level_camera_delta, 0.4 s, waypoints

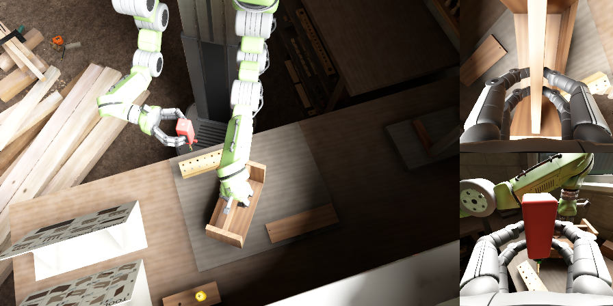R -168 1044 508, 94 16 -30, -31 0 -95, 35, tips 18 -22 144, 18 28 147, -18 29 147, -18 -22 144. L 1 1186 325, 5 100 -1, -93 5 35, 11, tips 19 14 146, 18 -13 145, -18 -13 144, -18 14 146. Base. Camera 2208, -2 92 38, 100 2 0

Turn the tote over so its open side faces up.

R436413486500523500485t500537480i501445466m501446467r500548467 L455496492497562498489t500463474i500544469m500544469r500450455 B500500500
